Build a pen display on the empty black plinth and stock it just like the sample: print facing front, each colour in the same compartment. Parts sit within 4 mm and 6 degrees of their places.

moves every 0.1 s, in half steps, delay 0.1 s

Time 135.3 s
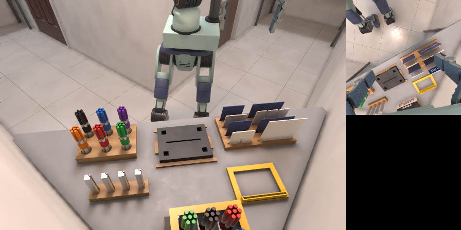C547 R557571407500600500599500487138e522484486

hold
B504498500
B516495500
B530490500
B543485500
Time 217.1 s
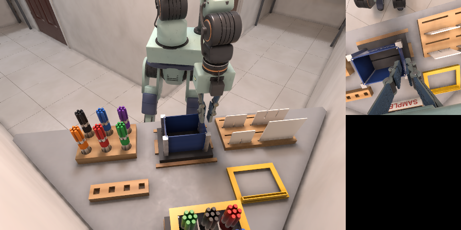C547 R527619360500600499599500515013e509494426

R551494516500466500500
R551500516500466500500
R551504516500464500500
R551506516500464500500
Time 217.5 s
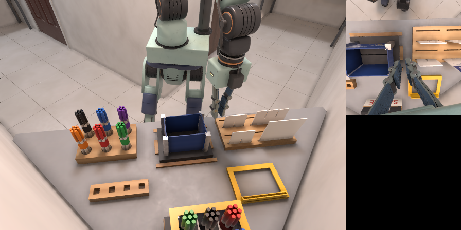C547 R537617363500600499592500538013e511493428

R551504516502466500500
R551504516502464500500
R554506518500464498500
R553506516500466498500
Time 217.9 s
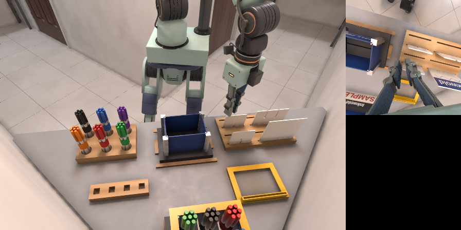C547 R549618367500600500578500562013e514494427

R551504516500466500500
R551504516500464500500e522506498
R554504518500464498500e522506496
R554504518500464498500
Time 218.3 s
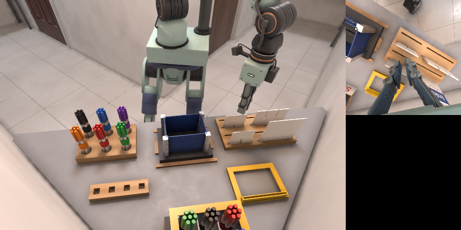C547 R560619370500600500559500580013e518495426

R551504516500466500500
R551506516500466500500
R553506516500464500500
R551504516500464500500
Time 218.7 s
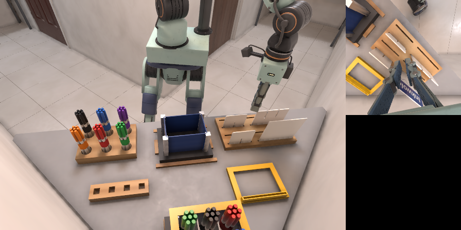C547 R572620374500600500536500593013e522497424

R553504516500464498500
R551506516500466498500
R551508516500464500500
R549512514500466500500
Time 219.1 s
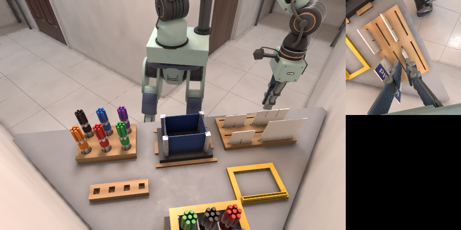C547 R583621377500600500510500600013e526500422

R545518515500470498500
R528520508500482498500
R511518504
R502512502500498500500
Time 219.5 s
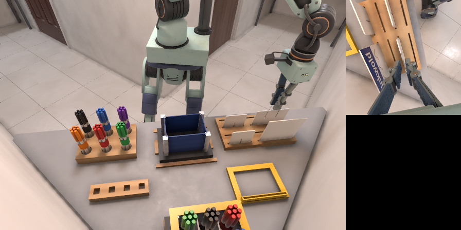C547 R592624380500600500489500599013e531504419

hold
hold
hold
R500508498
R500518498498502500500
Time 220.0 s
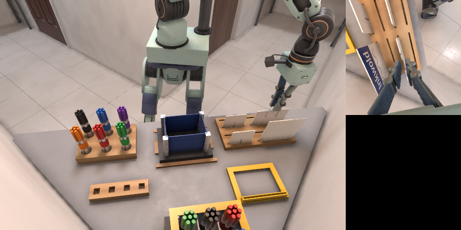C547 R592626380500600500488500599013e531505418

R500530500
R500534502
R500526500
R500516500
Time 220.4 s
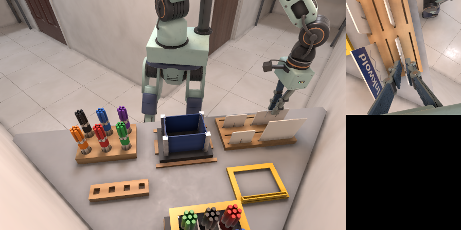C547 R592631380500600499489501599013e533507417

R500506500
hold
hold
R500500500500500500487
hold
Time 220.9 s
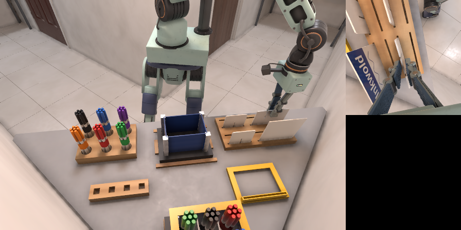C547 R592633380500600499489501599013e534508416

hold
hold
hold
hold
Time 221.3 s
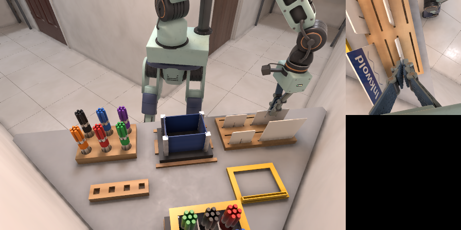C547 R592634380500600499489501599002e534508416

R500494500
R500484500
R500466500
R500448498
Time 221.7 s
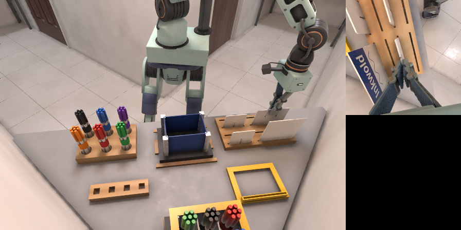C547 R592633380500600499489501599001e534507416

R491430497
R483414495
R466412491
R447420486
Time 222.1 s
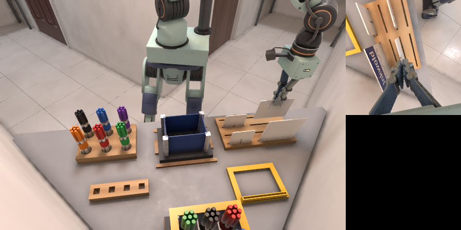C547 R590618380500600499489501599001e528501422

R426442482
R411466476
R402482472
R398490470
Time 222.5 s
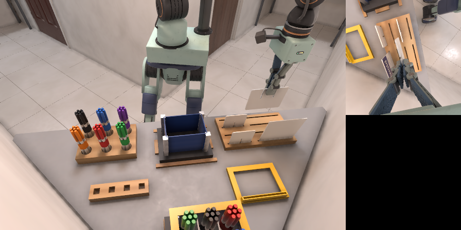C547 R575605376501600499489501599001e517494428

R398492472
R398492474
R396492473
R396494473
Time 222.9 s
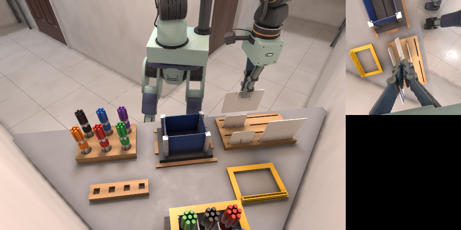C547 R553602370501600499489501599001e508490433

R398494472502500502500
R398492472
R398492472
R400494474
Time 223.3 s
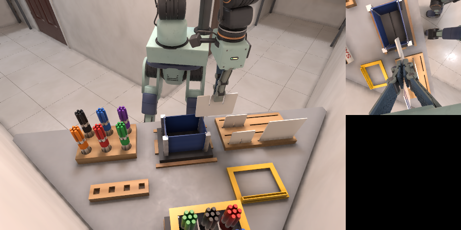C547 R531601364500600500489500599001e502489435

R411498476
R432506481
R457514487
R481518495
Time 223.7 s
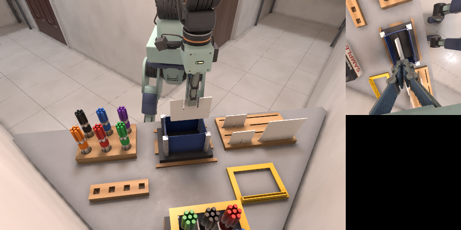C547 R512601359500600500489500599001e497489434

R496516499
R500508500
hold
hold
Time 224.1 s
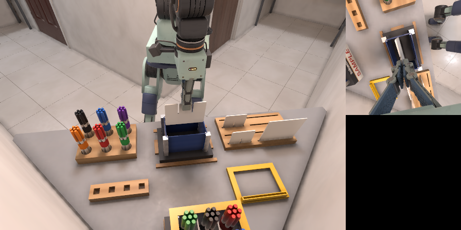C547 R509604358500600500489500599001e496490433

R502506500
R502514500
R502520500
R500524500
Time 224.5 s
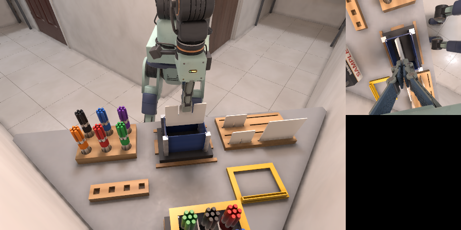C547 R509606358500600500489500599001e496490432

R500534500
R500544502
R500550500
R500552500
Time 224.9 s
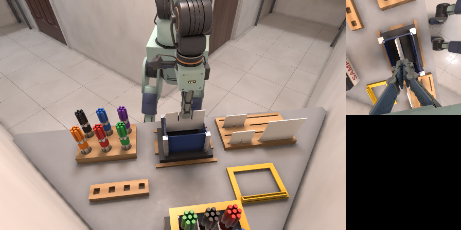C547 R509614358500600500489500599001e496492428

R500554500
R500550500
R500540500
R500530502
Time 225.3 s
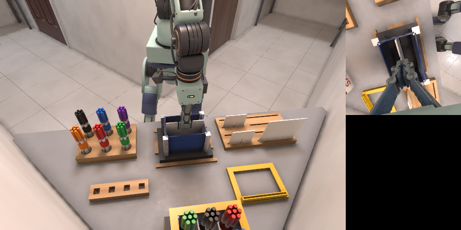C547 R509625358500600500489500599001e495496421

R500520500
R500516500
R500514500
R500512500
